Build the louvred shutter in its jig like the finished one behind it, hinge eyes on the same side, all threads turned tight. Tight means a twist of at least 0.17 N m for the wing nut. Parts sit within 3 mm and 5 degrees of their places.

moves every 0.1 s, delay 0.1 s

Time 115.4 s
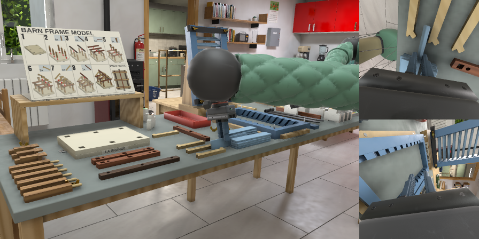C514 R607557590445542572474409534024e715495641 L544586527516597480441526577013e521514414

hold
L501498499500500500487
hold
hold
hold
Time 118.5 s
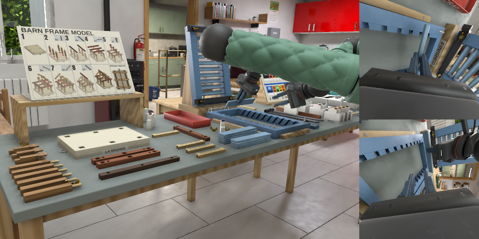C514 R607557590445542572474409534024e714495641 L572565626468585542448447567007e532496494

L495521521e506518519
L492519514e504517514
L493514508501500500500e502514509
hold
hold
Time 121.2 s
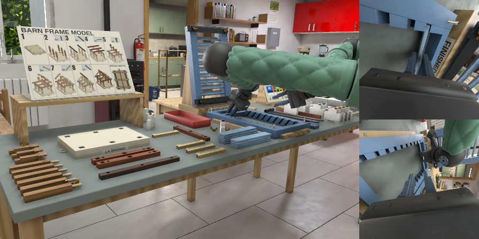C514 R607557590445542572474409534024e715495641 L566584643465582546451442565016e535508505

L510454482e499479491
L503462471497500498500
L493475458494500495530
L488489448492499494500
L486497443491499493500e483501459
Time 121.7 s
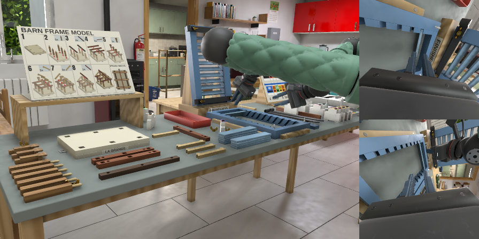C514 R607557590445542572474409534024e715495641 L568567630468584543449446567021e531497494

L487501442491500493500e485501459
L487500442491500494500
L488500442490500494500
L487501441490499493500
L487501443491499493500
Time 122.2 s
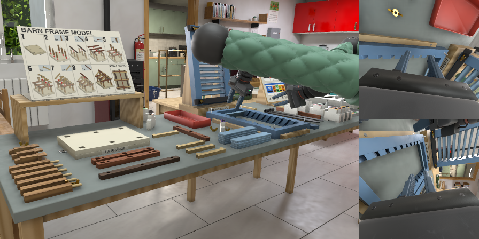C514 R607557590445542572474409534024e715495641 L561566597479594528443465574046e522498464

L487500443491500493500e492506456
L487500442490500493500e494505456
L488499442490500494500e496507458
L487501442490499494500e496511455
L487501443491499494500e498511455
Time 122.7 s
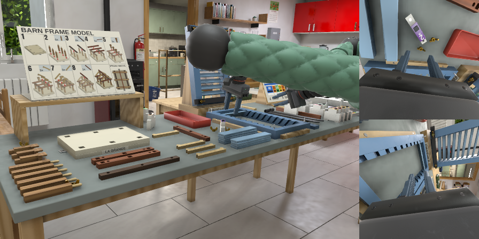C514 R607557590445542572474409534024e715495641 L554567567490599513439484578046e520501438

L487506444491500494500e500512458
L490512451492500494500
L494518468
L498521485497500498500
L500513496
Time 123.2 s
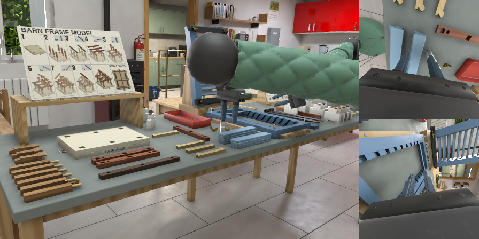C514 R607557590445542572474409534024e715496641 L549573543500600502438499579046e520507421

L501504499
hold
hold
L501506500500499501500
L501514500
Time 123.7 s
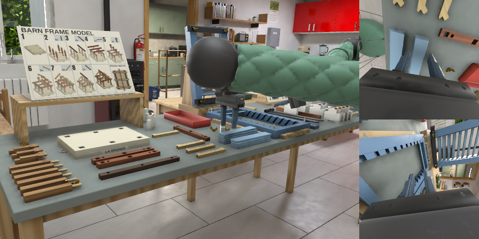C514 R607557590445542572474409534024e715496641 L549576543500600500438500579046e520508420

L501518500500498500500
L501515500e499505508
L501509500e499501506
hold
hold
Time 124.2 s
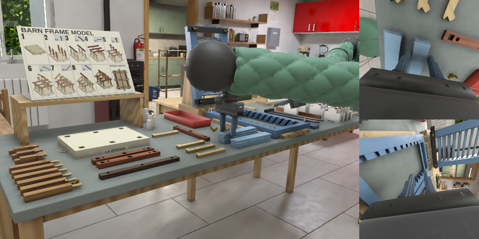C514 R606557590445542572474409534024e715495641 L549584543500600500436500577046e520509421

L501498499500500500460
L501498499500500500460
L501498500500500500460
L502498500500500501490
R501498498 L502497500500500501490
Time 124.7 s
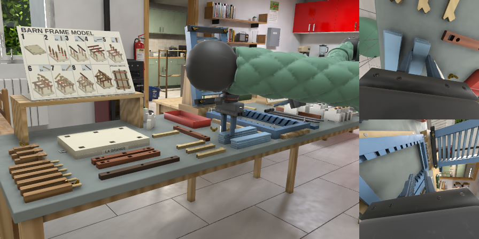C514 R607557590445542572474409534024e715495641 L549584543500600500436500577035e520509421

R496498489 L501487500500500500490
R490497478e471498491 L502475500499500499500
R482496464e452476478 L505462503497500498500
R477494455e439453463 L511455508494500496500
R472494452e435447453 L519462515490501493500
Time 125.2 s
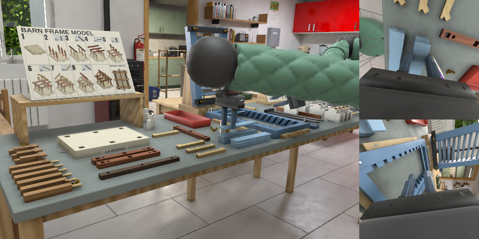C514 R601557579445542572474409534024e697485632 L550572544502600497437503577035e520505424

R468495454e440468457 L526475520487501490500
R463498461e447490464 L529487523485501488500
R461499468e453486462 L528491524485501488500
R467502483e467487470 L525493520487502490500
R477503496 L520493514490501492500
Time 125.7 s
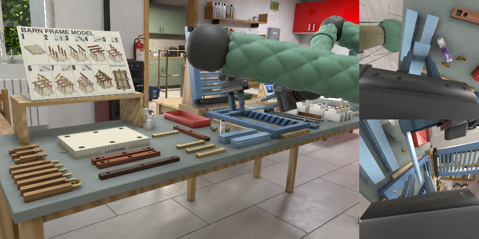C514 R582556558445542572474409534024e671471610 L562563555520594473442533574035e520499450

R488502501 L514495508494500495500
L506497503
R501499500
hold
R501499501
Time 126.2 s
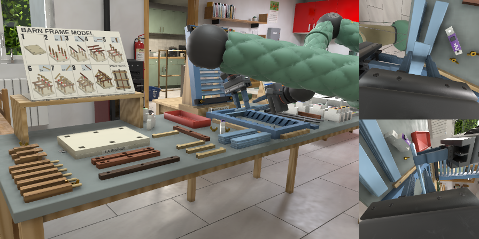C514 R577557558445542572474409534024e670472609 L566561558526591467444542572035e521499455

R498501505
R496504510
R494506512
R495505511
R497503507
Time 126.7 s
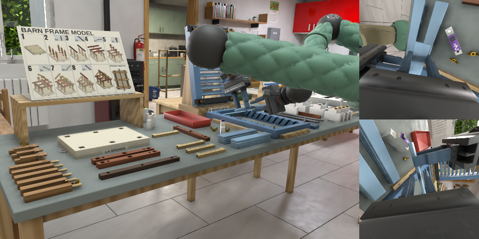C514 R575560562445542572474409534024e671474611 L566562558526591467444542572035e521499455

hold
hold
R502498499500500500476
hold
hold
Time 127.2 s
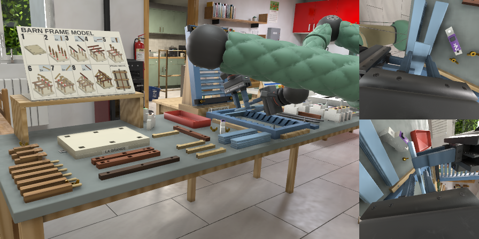C514 R574560564445542572474409534019e671475611 L566561558526591467444542572035e521499455

hold
L502498500500500500511
hold
hold
hold
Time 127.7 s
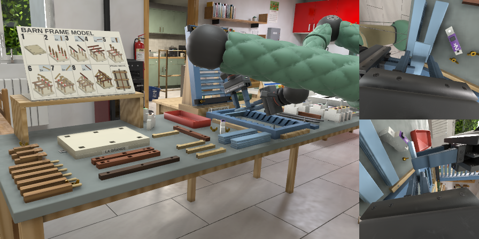C514 R574560564445543572474409534007e671475611 L566561558526591467444542572046e521499455

R503498500 L500498499
R511498506 L496495498
R520499515 L491492496
R530499528499500499500e532498522 L485488492501500501500e500498490
R533500538497500498500e544498527 L482487487502501502500
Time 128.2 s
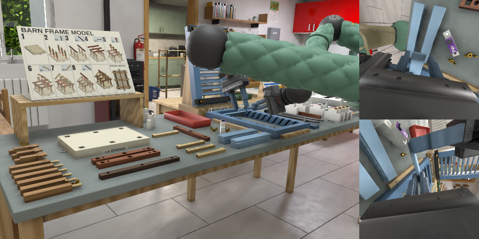C514 R579560568445543572474410534007e675474614 L563560557526591467444542572046e521499453

R524502547493500496500e550502530 L486494480506501505500
R509505551490500493500 L494503475509501507500
R498506554489500491500 L498509472510501508500
R493507555488500491500 L500511472511501508500
R492506553488500491500e527512515 L501511474511501507500
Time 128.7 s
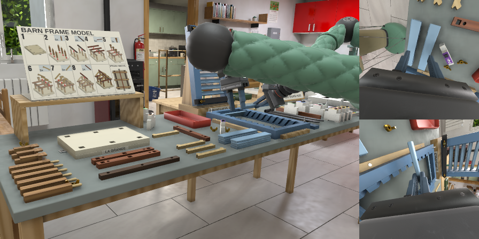C514 R585563594451559564464419546007e699474628 L558560545515597479442526577046e520499436

R492506554487501491500e523512513 L502511473511501508500
R492505553487500491500e516513510 L502513474510501508500
R492507553488500492500e512516510 L502517475510501507500
R491510544491500494500e501517507 L502523482507501505500
R491515533494500496500 L501525489504500503500
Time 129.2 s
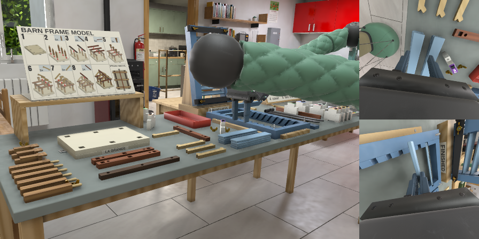C514 R579568624463580548452440563007e712480636 L559570531501600498442502581046e522507412

R491519524497500497500 L501522495
R493519516499500499500 L501515498
R496509507 L502506499
L502501499
R502497499
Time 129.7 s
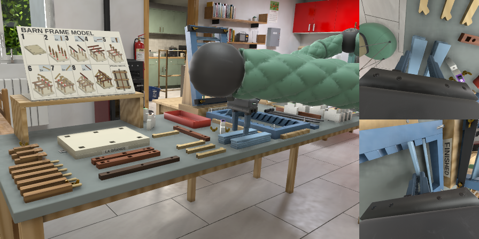C514 R575576632465582545450443565007e710486637 L558578530500600500441500581046e522510410

hold
L501499500
R500502502 L501502500
R499505504 L502505500
R498507505 L502507499
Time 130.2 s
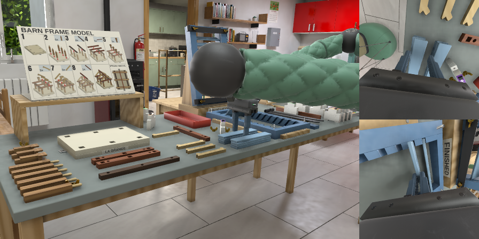C514 R575577632465582546450443565007e709487637 L559579530500600500441500581046e522511410

R497508505 L502509499
R496511507 L502510499
R496513508 L502510499
R496513508e488512499 L502508499e499501504
R496511507 L502505499e499500504
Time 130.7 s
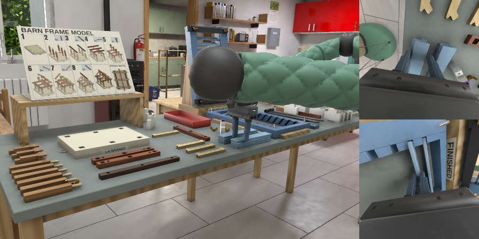C514 R572584636465582546450443565007e707491637 L559585530500600500441501581046e522513410

R498506504 Le499500504
hold
L502499500
R502499499500500500510 L502499500501500500460
R501499500499500500509 L501499500501500500460
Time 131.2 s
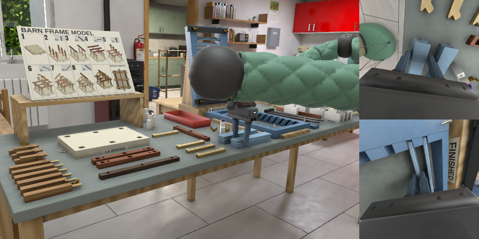C514 R571586637465582546450443565007e706492637 L559586529500600500441500581046e522512410

L501498500500500500460
R501498500500500500500 L501498500
R502498499 L501498500500500501490
L501498499500500501490
R502497499 L501497499500500500490
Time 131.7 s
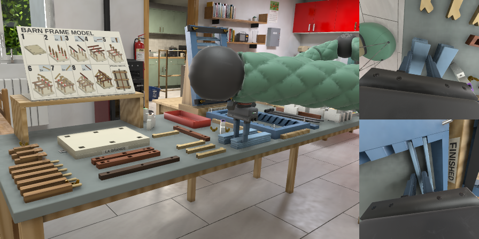C514 R571586637465582545450443565016e706492637 L559585530500600500441499581035e522513410

R505490495 L501488500
R509481489 L501477501
R515471480502500502500 L501462503499500500500
R520466472505500504508 L500455507498500499500e499484511
R523468464509500506500 L495460520495500496500e497481530
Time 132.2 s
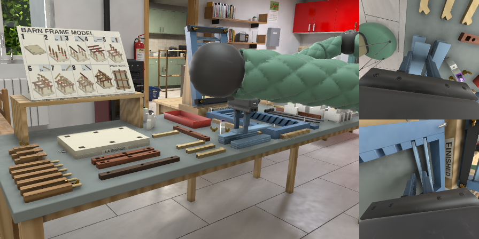C514 R576577631464581547451441564016e709488637 L559574530500600500441501581035e522510410

R524474461512500508500 L490472534491499494500e495480550
R524478460513501509500 L486484544488499493500
R524479460513501510500e497488495 L485491547488499492500
R525477458513500510500e493487493 L485495547488499491500
R525475456514500510500e488487491 L487494546489499492500
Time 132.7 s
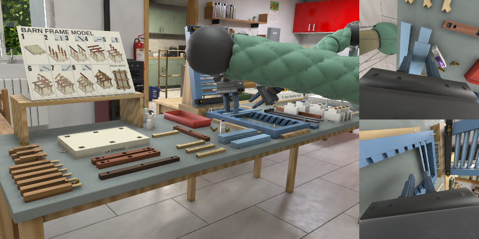C514 R589563609451560564464420548024e713476634 L551564552515597480442526577035e520500439

R517477454513500509500e477490488 L494494547490499493500
R505480453511500508500e465493485 L502494547491499494500
R486488457507500505500e454499482 L518496544493500496500
R470496468503500502500e452505482 L532496537497500498500
R470502483 L541497531499500499500
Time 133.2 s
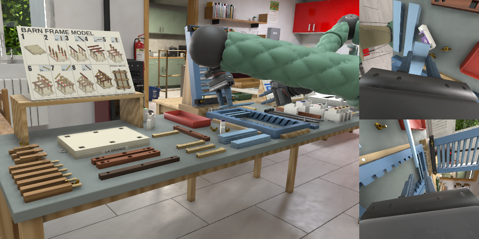C514 R590556588445543572474410534024e701471628 L553562574525591467445542572035e522498464

R479503497 L543496527e511500540
R491502504 L537498521e510500533
L526497515
L513498507
L504498501
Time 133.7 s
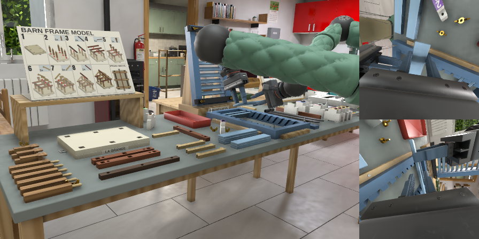C514 R582557586445543572474410534024e691473624 L570562586525591466445542572035e527497482

R500499499
hold
hold
hold
L502498501
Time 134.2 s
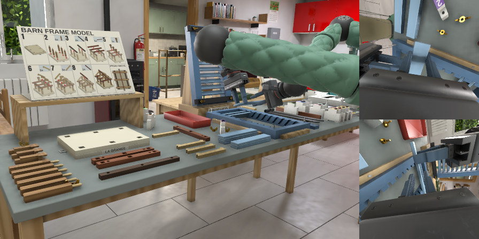C514 R582557586445543572474410534024e691473624 L570562586526591466445542572035e527497482

R502498499 L503498501
hold
hold
hold
R498501505
R495504511501501501500
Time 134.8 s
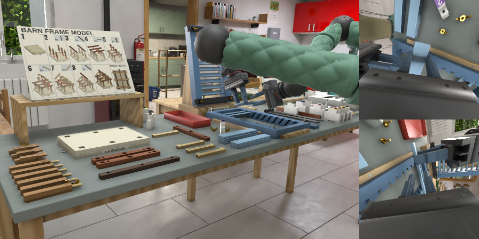C514 R582557586445543572474410534024e691473624 L570561586526591466445542572035e527497482

R493506513
R494506511
R496502506 L501498499
R500499502
hold
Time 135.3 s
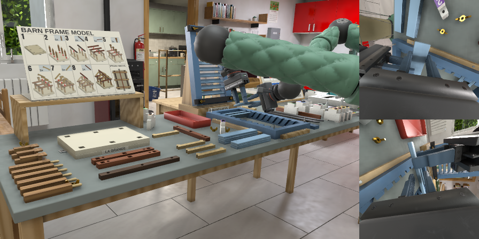C514 R578560592445542573475409533024e690476625 L570561586526591466445542572035e527497482

R502499499500500500476
hold
R501499500
R501498500
L502498500500500500511
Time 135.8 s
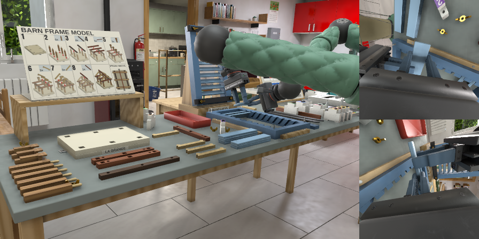C514 R578560592445542573475409534007e690476625 L570561586526591467445542572035e527497482

hold
hold
hold
R502498501 L500498499
R508499505499500500500 L493493497
R514500512498500499500 L486488493500500501500
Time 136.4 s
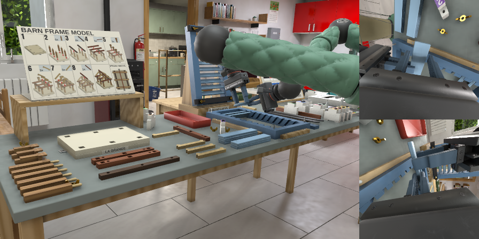C514 R578560592445542573475409534007e692476626 L570561586526591466445542572046e527497481

R518502522495500497500e528502513 L479488483503500503500e494498482
R518503530491500494500 L475491471505500504500e490499465
R512505530488500491500 L477499461508500506500e487503452
R505506527487500490500 L483507457510500508500e488506449
R501507525487500490500 L485512455511500508500e489510444
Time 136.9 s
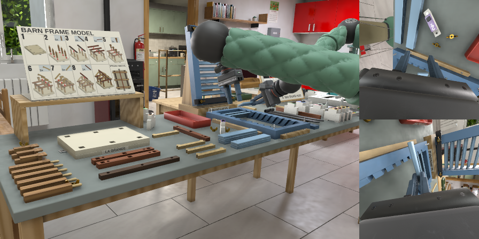C514 R585563605451557566466418546007e707476632 L558558572519595475442531575046e522496459

R500507525487500490500 L486513455511500508500e492511444
R499508526486499491500 L486512455512500509500
R499509525487499491500 L487512456511500508500
R498513523490500493500 L489519462509500507500
R495517520493500495500 L492527471507500506500
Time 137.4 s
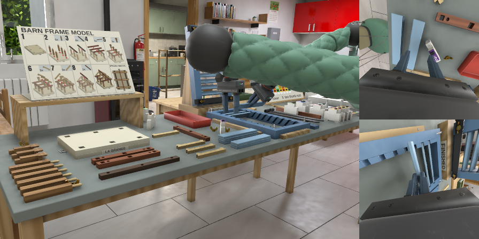C514 R584567617461577551453436561007e714478636 L552565551505600493439508579046e520501432

R494518517 L496529483504500503500
R495514511499500499500 L499522495e499508498
R498508506 L501512499500500500500
L502502500
hold
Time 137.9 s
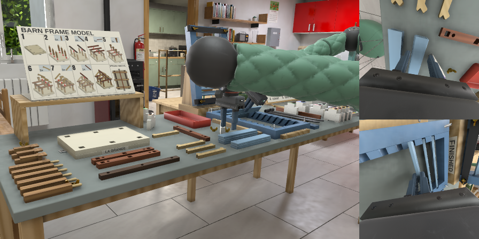C514 R581576625466582545450443565007e712485637 L549578543500600500439500579046e520507421

hold
hold
hold
R500499500 L500499500
hold
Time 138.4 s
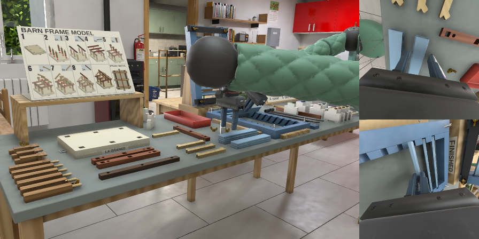C514 R581575624466582545450443565007e712485637 L549578543500600500439500579046e520507421

hold
hold
R500501502 L501501500
R499505505 L501504500
R498508506e491508500 L501508499
R497508506 L500510499
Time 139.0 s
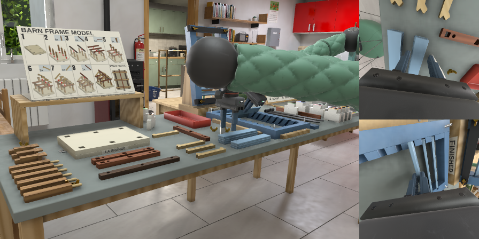C514 R580577625466582545450443565007e712486637 L549579543500600500439500579046e520508421

R496510506 L500510498
R495513507 L501509499
R495514508 L501507499
R495513508 L501505499
R498507505 L501502500
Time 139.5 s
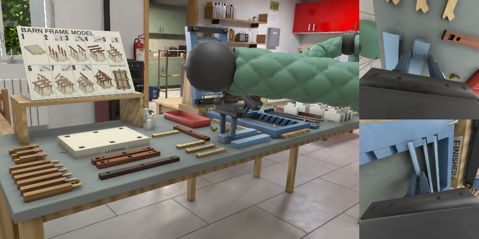C514 R577584630466582545450443565007e708491638 L548585542500600500439500579046e520510421

R500501502
hold
R502498500500500501510 L502498499500501500460
R502498500500500500509 L501498499500501500460
R501499500500500500500 L501498500500500500460
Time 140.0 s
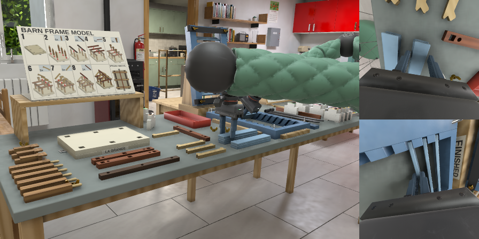C514 R576586630465582546450443565008e708491638 L549586542500600500440500580046e520510421

L501498500500499500460
L501498500500500501490
R502498499 L501498500500500501490
R503496498 L502497500500500500490
R506488494 L502488499
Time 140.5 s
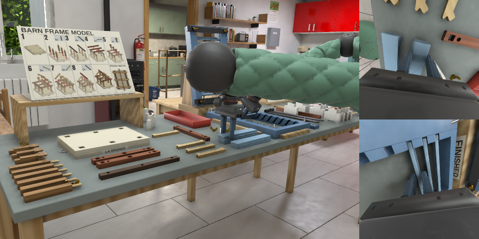C514 R576586630465582545450443565016e708491638 L548585543500600500440500580035e520510421

R509479488501500501500e502490498 L501476500
R515469477504500503500e505482496 L501463503499500499500e500487507
R521464468507500505508e507479495 L500455508497500498500e500483516
R523465462511500508500e505480495 L499458520493500495500e500482535
R523470461514500511500e500484494 L498470531488500492500e499484554
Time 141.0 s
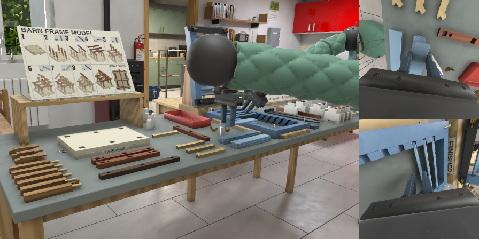C514 R582574622462578550453437562019e713483637 L548572544502600498440502580035e520505422

R523474461516500511500 L497484538485500490500e500488565
R522473459516500512500 L497491540485500489500e502494567
R516473455516500511500 L502494541486499490500e505497568
R508474452515501510500 L511493542488499491500e508499569
R489483455510501507500 L525494539491500494500e510500562
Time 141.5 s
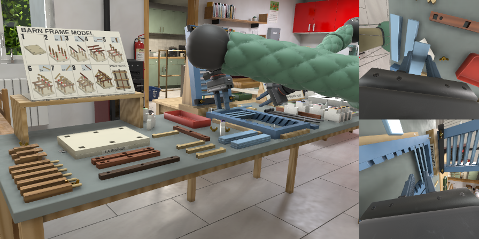C514 R593560600448552567468415541024e710473632 L546563563520595475442532575035e520499452

R472492463505500504500 L535496535495500497500e511500554
R468500480 L542497532e512498547
R475503496 L543497528e512499542
R488503503 L537497522e510502533
L525497514e507504524
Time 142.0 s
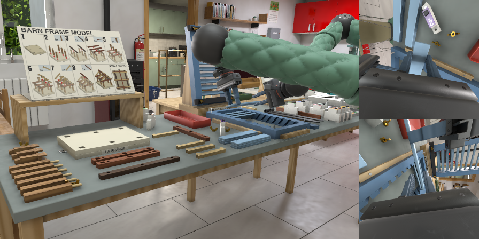C514 R581557586445542572474409533024e690472623 L565562583525591466444542572035e526496480

L514497507e504504515
hold
hold
hold
R498502506
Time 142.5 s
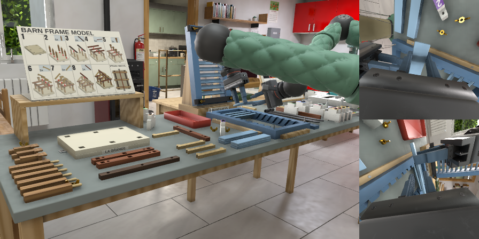C514 R581557586445542572474409533024e690472623 L569561586526591467444542572035e527496482

R495505511
R493506513
R493505511500499501500
R496503506
R500500502
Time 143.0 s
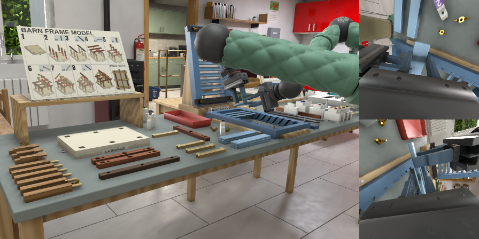C514 R578560591445542572475409533024e690475624 L569561586526591466444542572035e527496482

hold
R502498500500500500476
hold
hold
hold
